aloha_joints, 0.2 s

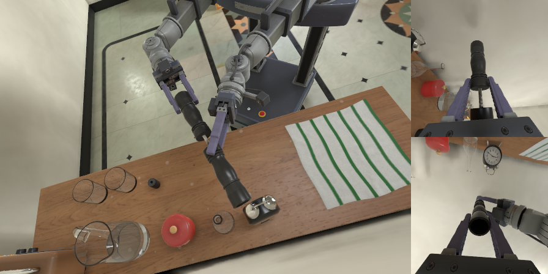R joints -1 72 76 90 -57 -90, 723 45 295, 53 85 0, -85 53 0, 40. L joints -6 58 70 -90 -21 -1, 805 177 295, 97 26 0, 0 -1 100, 41. Torso joints 607. Camera 909 320 723, -27 -37 -89, -52 83 -20
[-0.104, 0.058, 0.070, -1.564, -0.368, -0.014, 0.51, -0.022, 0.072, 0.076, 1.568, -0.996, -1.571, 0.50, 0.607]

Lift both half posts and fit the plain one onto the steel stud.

[-0.104, 0.058, 0.070, -1.566, -0.368, -0.012, 0.37, -0.029, 0.073, 0.077, 1.569, -0.984, -1.552, 0.38, 0.607]
